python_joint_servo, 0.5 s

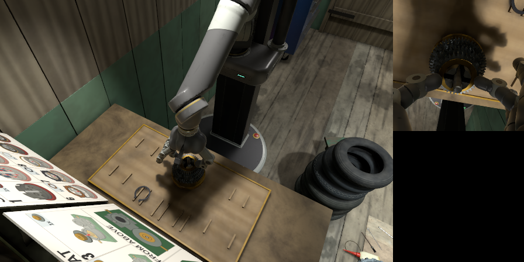R joints -31 35 -26 103 4 55 61, 592 100 100, -1 -2 -100, 18 -98 1, 49, tips 0 -38 163, 30 96 176, 0 35 166, -30 97 176. Torso joints 755. Camera 1004 364 861, -55 -31 -77, -51 86 2
arm.servo_j([-0.549, 0.606, -0.456, 1.799, 0.073, 0.964, 1.072])
arm.gripper.move(0.049)
arm.move_thumb(0.000, -0.038, 0.163)
arm.move_index(0.030, 0.096, 0.176)
arm.move_middle(0.000, 0.035, 0.166)
arm.move_ring(-0.030, 0.097, 0.176)
torso.move(0.755)

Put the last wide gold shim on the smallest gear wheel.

arm.servo_j([-0.552, 0.601, -0.459, 1.797, 0.066, 0.972, 1.073])
arm.gripper.move(0.052)
arm.move_thumb(0.000, -0.039, 0.165)
arm.move_middle(0.000, 0.036, 0.169)
arm.move_ring(-0.030, 0.098, 0.176)
